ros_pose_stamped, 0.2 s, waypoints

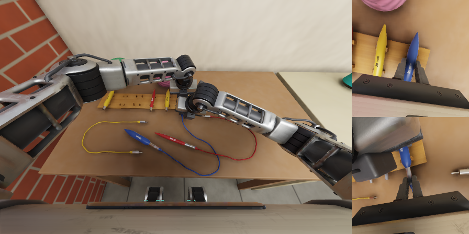R 443 -32 29, 41 25 -88, -3 -96 -28, 11. L 537 -32 28, 27 -1 -96, -3 -100 0, 23. Base. Head 0 54. Camera 113 0 451, 59 0 -81, 0 -100 0
right_pose: {position: {x: 0.4430, y: -0.0321, z: 0.0293}, orientation: {x: -0.969, y: 0.043, z: -0.203, w: 0.136}}
right_gripper: {position: 0.0109}
left_pose: {position: {x: 0.5369, y: -0.0320, z: 0.0279}, orientation: {x: 0.991, y: -0.013, z: 0.136, w: 0.002}}
left_gripper: {position: 0.0233}
base: {forward: 0.0000, left: 0.0000, turn_left: 0.000}
head: {pan: 0.000, tilt: 0.944}

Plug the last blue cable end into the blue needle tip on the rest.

right_pose: {position: {x: 0.4420, y: -0.0321, z: 0.0292}, orientation: {x: -0.969, y: 0.043, z: -0.204, w: 0.135}}
right_gripper: {position: 0.0000}
left_pose: {position: {x: 0.5379, y: -0.0324, z: 0.0279}, orientation: {x: 0.990, y: -0.012, z: 0.138, w: 0.003}}
left_gripper: {position: 0.0005}
base: {forward: 0.0000, left: -0.0001, turn_left: 0.000}
